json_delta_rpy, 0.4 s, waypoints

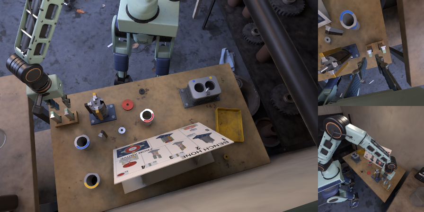R 483 -281 952, 1 0 -100, 31 -95 0, 32. Base. Camera 755 72 1765, -35 4 -94, -7 100 7

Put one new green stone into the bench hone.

{"arm": {"position": {"x": 1.5, "y": 0.8, "z": -45.7}, "rotation": {"roll": -0.2, "pitch": 0.2, "yaw": 1.1}}, "base": {"forward": -0.2, "left": -0.2, "turn_left": 0.0}}
